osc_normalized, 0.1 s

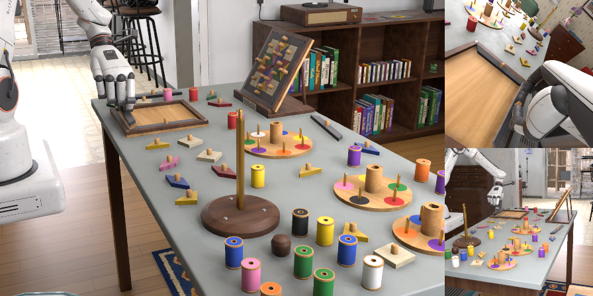R 412 273 797, 1 -5 -100, 6 -100 5, 0, tips 25 51 154, 26 79 157, 9 63 89, -14 60 80, -31 60 72. Base. Camera 98 -1131 1246, 37 85 -37, 91 -41 -1

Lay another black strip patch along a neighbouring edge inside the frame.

[-0.001, 0.003, -0.012, 0.000, 0.000, 0.000, 1.00, 0.000, 0.000, 0.000, 0.000, 0.000, 0.000, 0.000, 0.000, 0.000, 0.000, 0.000, 0.000, 0.000, 0.000, 0.000, 0.000, 0.000, 0.000]
